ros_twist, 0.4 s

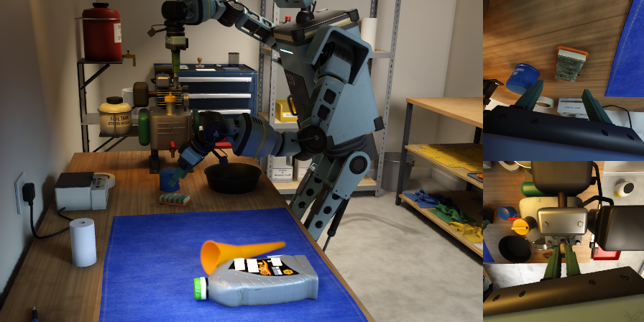R 563 5 1140, -2 0 -100, 21 -98 0, 10. L 590 420 857, 50 -26 -83, 45 89 0, 75. Base. Camera 684 1890 1353, -19 -94 -29, -98 19 2

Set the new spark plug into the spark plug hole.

right_twist: {linear: {x: -0.001, y: 0.000, z: 0.000}, angular: {x: 0.00, y: -0.01, z: -1.95}}
right_gripper: {position: 0.000}
left_twist: {linear: {x: 0.000, y: 0.000, z: 0.000}, angular: {x: 0.00, y: 0.00, z: 0.00}}
left_gripper: {position: 0.075}
cmd_vel: {linear: {x: 0.000, y: 0.000}, angular: {z: 0.000}}
